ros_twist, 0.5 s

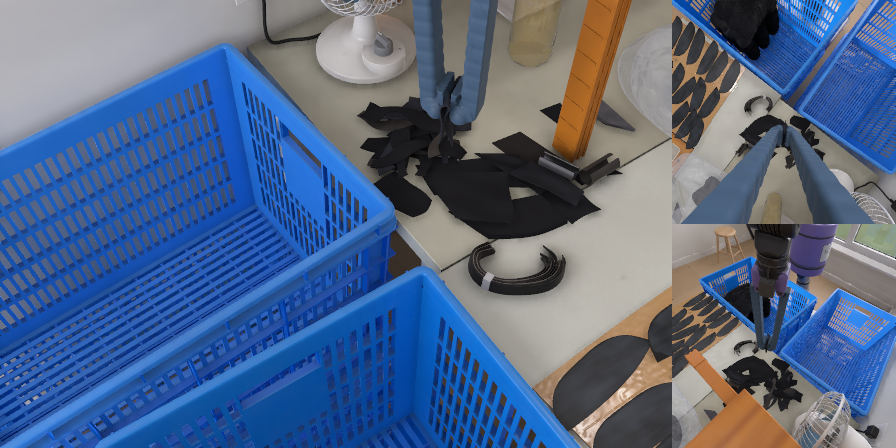R 380 -833 963, -2 -4 -100, 85 52 -4, 3. Camera -128 -395 1597, 54 -28 -80, -53 -85 -6

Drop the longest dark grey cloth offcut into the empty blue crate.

twist: {linear: {x: 0.123, y: 0.191, z: 0.044}, angular: {x: 0.02, y: -0.01, z: 0.00}}
gripper: {position: 0.002}
